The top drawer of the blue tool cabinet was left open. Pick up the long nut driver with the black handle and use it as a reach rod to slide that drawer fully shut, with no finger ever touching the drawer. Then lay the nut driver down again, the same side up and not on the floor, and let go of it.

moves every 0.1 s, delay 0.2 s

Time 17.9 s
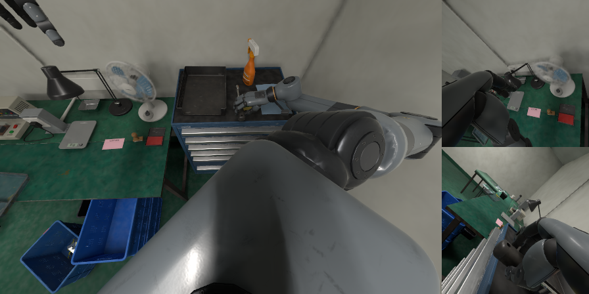C562 R519633373465593509407465496028t516530623i526574624m506575624r485571621e598568298 L410534337500600500574500433096t517513622i529394623m506393625r482393621e398504237

R494521525501500493500
R494529513
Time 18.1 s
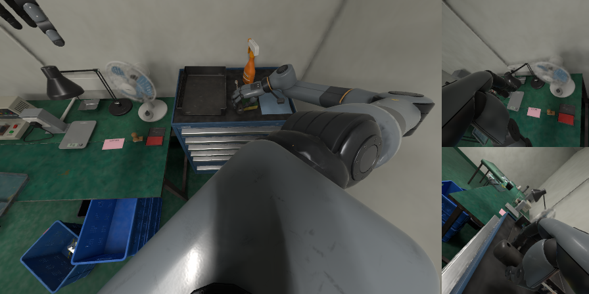C562 R518634383475596509403475495028t516530623i526574624m506575624r485572621e594564310 L410534337500600500574500433096t517513622i529394623m506393625r482393621e398504237

R494531505
R495526501
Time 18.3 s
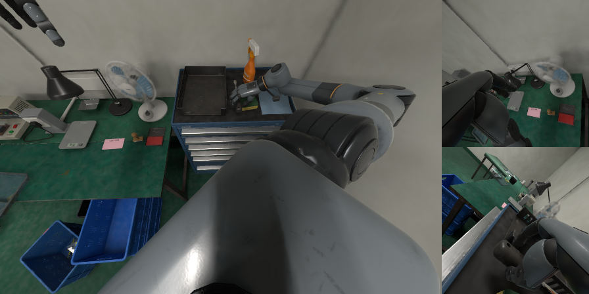C562 R517640388479597509402479495028t516530623i526574624m506575624r485572621e591565317 L410534337500600500574500433096t517513622i529394623m506393625r482393621e398504237

R496517501
R497511500
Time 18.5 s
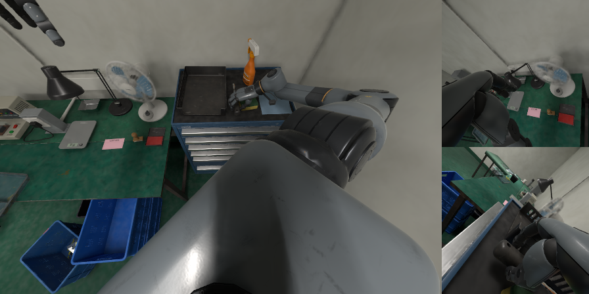C562 R516648389479597509402479495028t516530623i526574624m506575624r485572621e586572319 L410534337500600500574500433096t517513622i529394623m506393625r482393621e398504237

R498508500
R499504500
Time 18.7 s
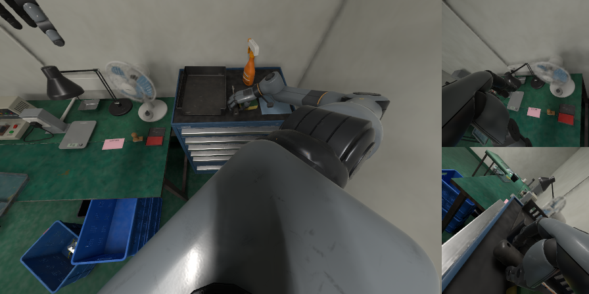C562 R515650389479597509402479495028t516530623i526574624m506575624r485572621e586573319 L410534337500600500574500433096t517513622i529394623m506393625r482393621e398504237

hold
hold
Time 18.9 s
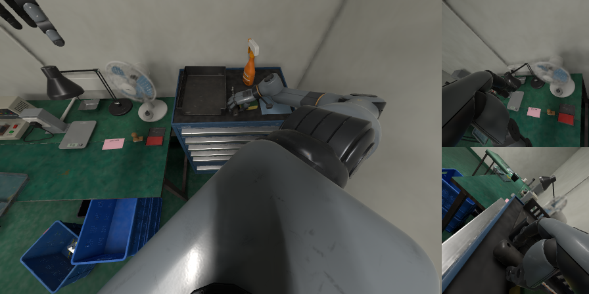C562 R515652389479597509402479495028t516530623i526574624m506575624r485572621e585574319 L410534337500600500574500433096t517513622i529394623m506393625r482393621e398504237

hold
Rt502516495i500492498m500495498r500498500
Rt501500500i500499500m500499500r500499500
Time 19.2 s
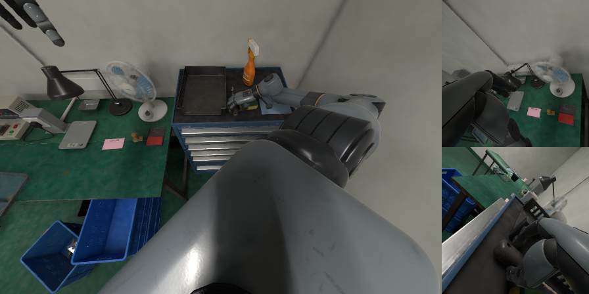C562 R515652389479597510402479495028t516531623i526574624m506575624r485572621e585574320 L410534337500600500574500433096t517513622i529394623m506393625r482393621e398504237

Rt500499500i500501500m500501500r500501500
Rt500499500i500501500m500501500r500502500
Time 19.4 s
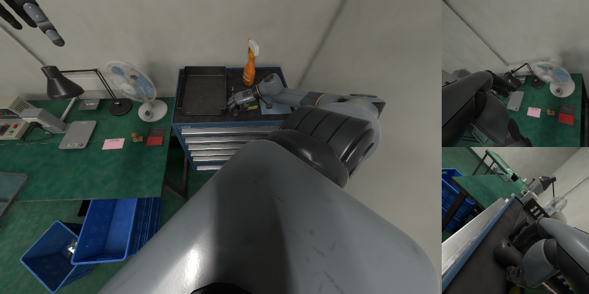C562 R515652389479597510402479495029t516530623i526575624m506576624r485572621e585574320 L410534337500600500574500433096t517513622i529394623m506393625r482393621e398504237

Rt500499500i500502500m500502500r500503500
Rt500497500i500502500m500502500r500503500
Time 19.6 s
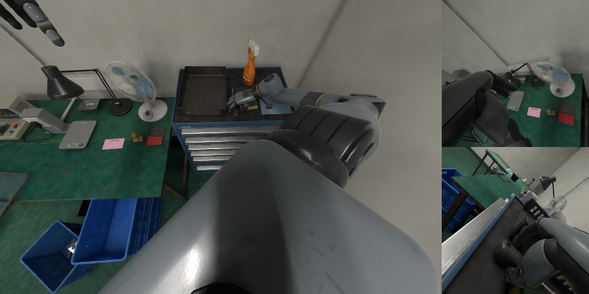C562 R515651389479597510402479495031t516529623i526576624m506577624r485573621e585574320 L410534337500600500574500433096t517513622i529394623m506393625r482393621e398504237

R500501500t500495500i500504500m500504500
Rt500494500m500504500
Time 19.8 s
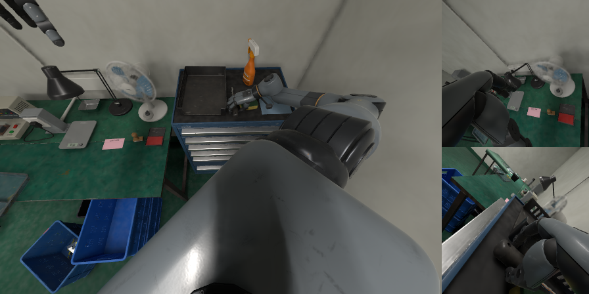C562 R515652389479597510402479495033t516529623i526578624m506578624r485575621e585574320 L410534337500600500574500433096t517513622i529394623m506393625r482393621e398504237

Ri500501500
Rt500495501i500498500m500502500
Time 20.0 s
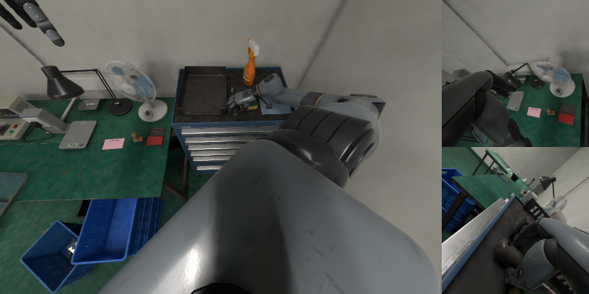C562 R515652389479597510402479495036t516528622i527580624m506580624r485576621e585574320 L410534337500600500574500433096t517513622i529394623m506393625r482393621e398504237

R501497499t500495501i500496500
R503491499i500496500m500499500
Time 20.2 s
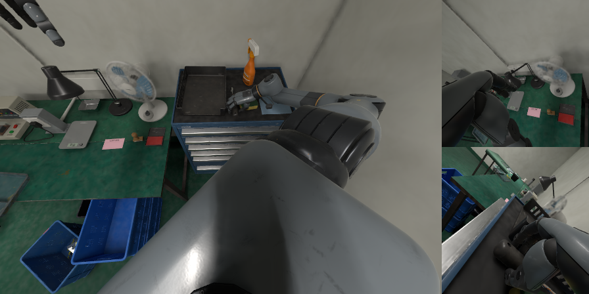C562 R515652390479597510402479495039t516526622i527580624m506582624r485576621e585574320 L410534337500600500574500433096t517513622i529394623m506393625r482393621e398504237

R504483499t500497500m500498500
R505476497t500496500m500497500
